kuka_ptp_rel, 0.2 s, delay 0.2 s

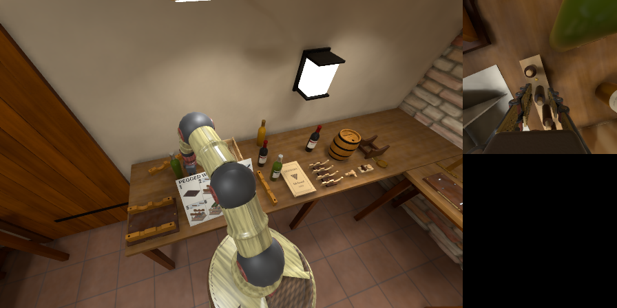R joints 19 42 35 72 0 31 -61, 625 -205 873, -1 0 -100, 67 -74 -1, 36. Torso joints 379. Base. Camera 32 129 1868, 42 -49 -76, -76 -65 0

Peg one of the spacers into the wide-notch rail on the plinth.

PTP_REL {A1 -0.01, A2 0.08, A3 0.02, A4 -0.03, A5 -0.01, A6 -0.05, A7 0.01}
GRIP(0.4)
